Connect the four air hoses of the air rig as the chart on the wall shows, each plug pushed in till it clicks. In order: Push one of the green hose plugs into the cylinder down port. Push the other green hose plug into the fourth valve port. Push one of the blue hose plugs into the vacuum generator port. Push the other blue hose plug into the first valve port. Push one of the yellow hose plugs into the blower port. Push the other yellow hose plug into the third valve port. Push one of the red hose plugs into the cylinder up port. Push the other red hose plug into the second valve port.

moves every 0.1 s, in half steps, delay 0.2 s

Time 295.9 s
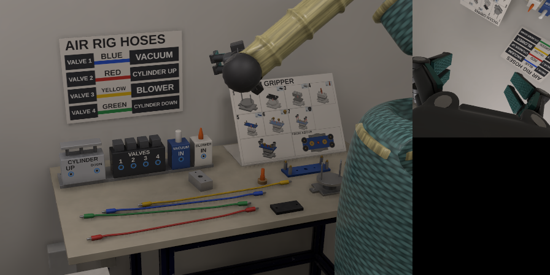C523 R527598618505507600404528503112e621529591

hold
B500500503
B500500510
B500500519
B500500529
R497500497 B500500539
B500500548
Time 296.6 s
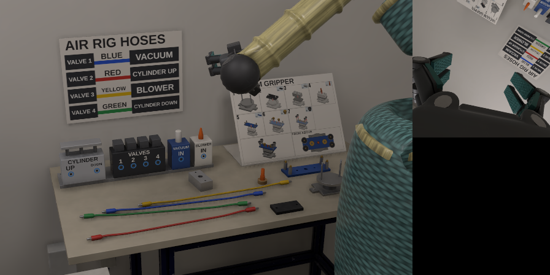C523 R522598613500507600404528498112e617529591

B500500555
B500500562
R499500499 B500500569
B500500574
B500500577
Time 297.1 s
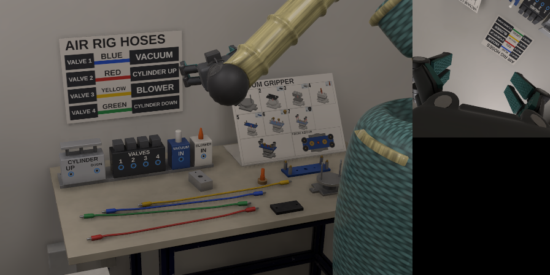C523 R502598589479507598406528478112e600529588

B500500580
B500500582
B500500583
B500500581
B500500579
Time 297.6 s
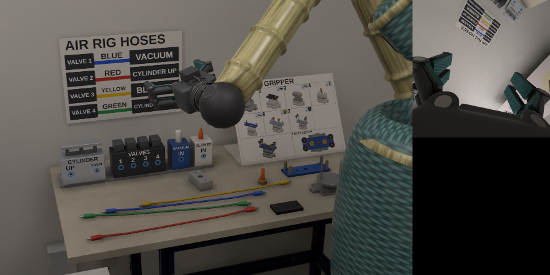C523 R484598550451507587417528452112e578529578

B500500576
B500500571
B500500565
B500500559
B500500552
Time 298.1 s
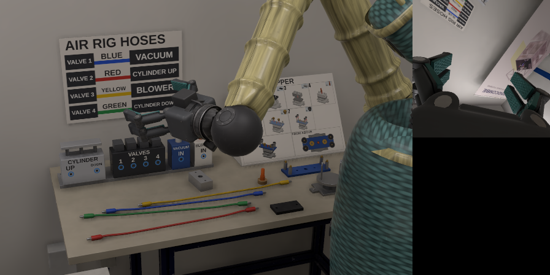C523 R478598515431507572432528432112e564529567

B500500543
R500500503 B500500534
B500500524
B500500514
R500498503
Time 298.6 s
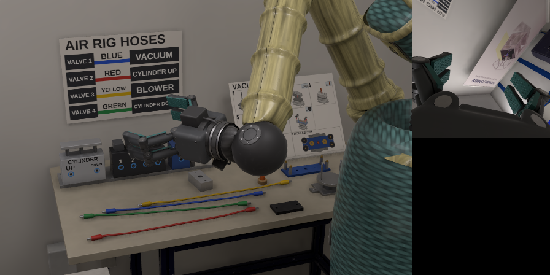C523 R480598490420507559444528422112e554529554

hold
hold
hold
hold
R488506495501492499500
R475514493502484496500
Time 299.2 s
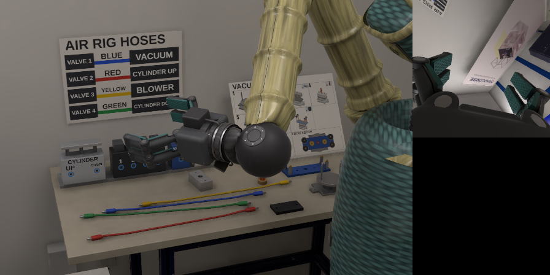C523 R480598490419507559445528421112e554529554

R462526496505476490500
R453538501512472487500
R448550514519470483500
R446560527525470480500
R445570538530468476500
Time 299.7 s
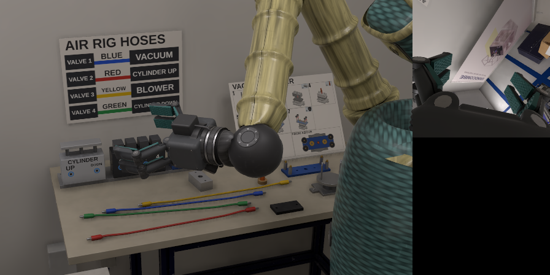C523 R471604489411510544463537415112e548531562

R446574548533468476500
R448578556537470475500
R447582561540470475500
R445582568541468477500
R443580575542466478495
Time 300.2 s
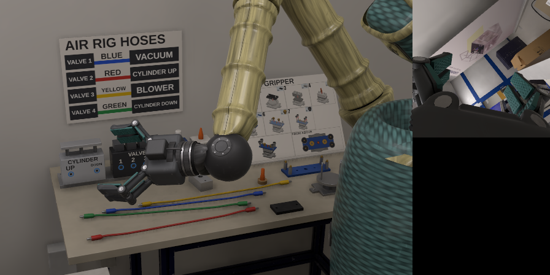C523 R456623501405520523496566425112e541536578

R440574580542466481500e493518570
R437568583539464484486e496518571
R436558584541462485500e498518574
R435552590543462488490e500518572
R439552594547462490500e504514555
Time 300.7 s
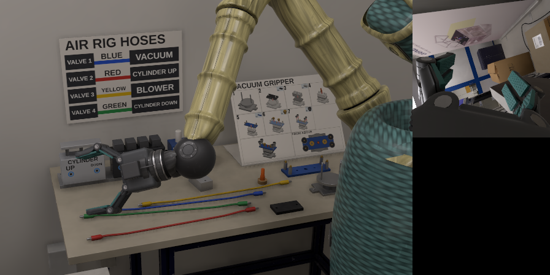C523 R440643521405532503528587459098e539541596

R445552594552464489490
R461556588559466485500
R477564585565468483490
R488568583565468480500
R495572585564468475491
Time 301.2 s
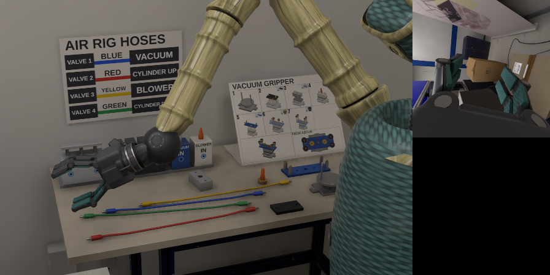C523 R426658545411545490543589515076e540542600

R499572589560468471500
R502572592556466466491
R500570599550464463500
R499570605546462462490
R498568609539460460500
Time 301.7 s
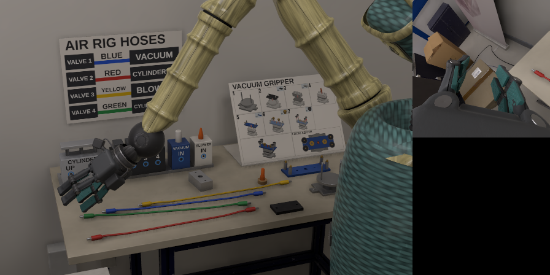C523 R425677568428569495546553571052e536541587

R498566612535458458491
R497564615528458456500
R496562616524456455496
R494560617520454456500
R496556616515456457500
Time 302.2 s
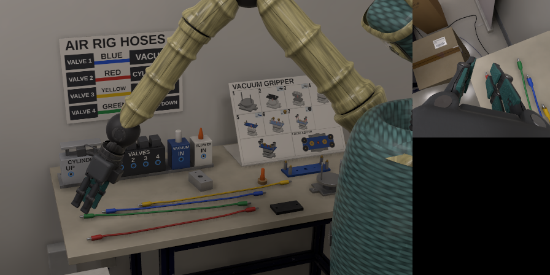C523 R424693595456590499527515595034e528550593

R497546602509464462500
R495536582506470471500
R496528562503476476500
R497520545501482483500
R499512523501490492500
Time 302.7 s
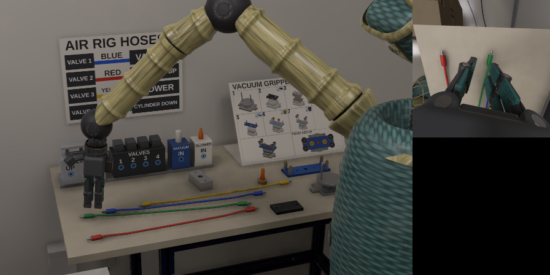C523 R423708625494600500489500599030e516572615

R500504506
hold
hold
hold
R499500499
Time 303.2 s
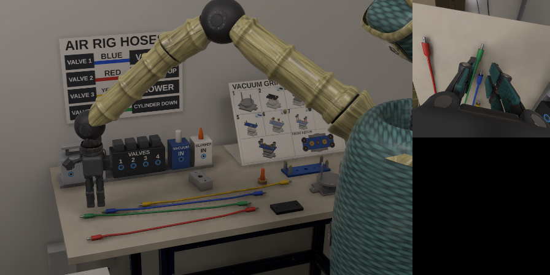C523 R423710630500600500483500599030e515576617

hold
R500498497
hold
hold
R495508494
